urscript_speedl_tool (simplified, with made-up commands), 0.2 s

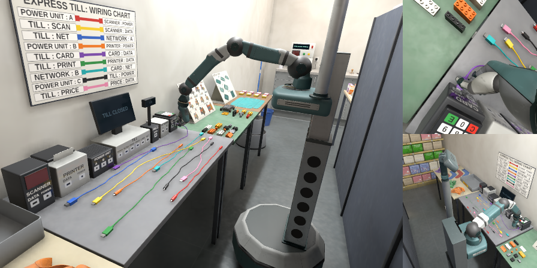R -128 498 1446, -61 72 32, 61 69 -39, 0, tips 49 53 115, 21 49 122, 5 36 70. Base. Camera 1343, 2 36 93, 100 -5 0

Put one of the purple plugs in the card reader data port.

speedl(in_tool([0.009, -0.007, -0.002, 0.00, 0.00, 0.00]), a=5)
rq_move(255)
set_thumb([0.000, 0.000, 0.000])
set_index([0.000, 0.000, 0.000])
set_middle([0.000, 0.000, 0.000])
set_base([0.000, 0.000, 0.00])
